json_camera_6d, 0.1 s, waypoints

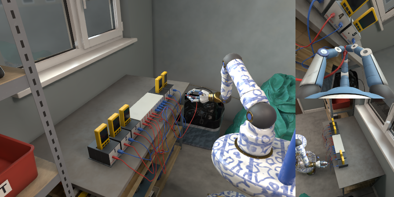R 296 -19 1484, -83 -6 55, 42 -71 56, 5, tips 0 -9 145, 10 6 146, -10 5 146. Base. Camera 1501, -4 -88 -47
{"arm": {"position": [0.296, -0.019, 1.484], "rotation": [-0.362, -0.698, -0.618, 0.418, -0.714, 0.561], "gripper": 0.005, "thumb": [0.000, -0.009, 0.145], "index": [0.010, 0.006, 0.146], "middle": [-0.010, 0.005, 0.146]}, "base": [0.000, 0.000, 0.000]}

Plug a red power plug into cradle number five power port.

{"arm": {"position": [0.291, -0.024, 1.490], "rotation": [-0.357, -0.658, -0.663, 0.392, -0.749, 0.534], "gripper": 0.034, "thumb": [0.000, 0.017, 0.126], "index": [-0.025, -0.015, 0.114], "middle": [0.026, -0.015, 0.113]}, "base": [0.000, -0.001, 0.000]}
